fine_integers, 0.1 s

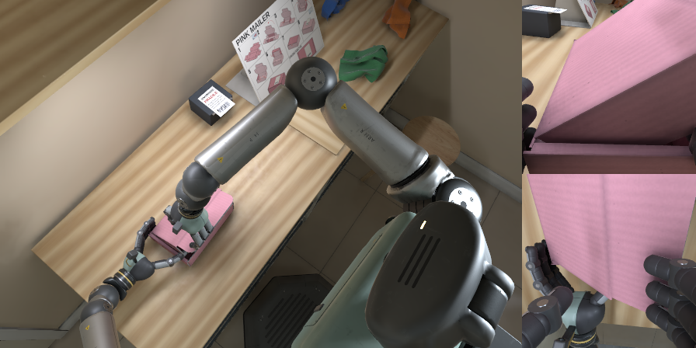R 501 90 1028, 9 20 -98, -98 -15 -12, 60, tips 0 -39 144, 23 36 146, 0 38 146, -23 39 146. L 562 135 897, 5 -98 -21, -100 -6 2, 120, tips 0 70 145, 23 -68 147, 0 -68 147, -23 -68 147. Base. Camera 214 185 1999, 23 -33 -91, -75 -66 5
50136,9024,102836,-22294,19026,860,5984,0,-3935,14441,2303,3643,14622,0,3819,14627,-2303,3850,14634,56165,13538,89688,14179,-13135,11196,11988,0,6987,14492,2303,-6830,14664,0,-6771,14651,-2303,-6782,14677,0,0,0

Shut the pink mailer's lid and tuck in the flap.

49570,8923,101067,-22131,18838,609,5939,0,-3928,14438,2303,4143,14722,0,3821,14622,-2303,3815,14630,56091,13658,88997,14086,-13357,11467,11736,0,6699,14589,2303,-6817,14672,0,-6780,14652,-2303,-6779,14682,-1,10,1
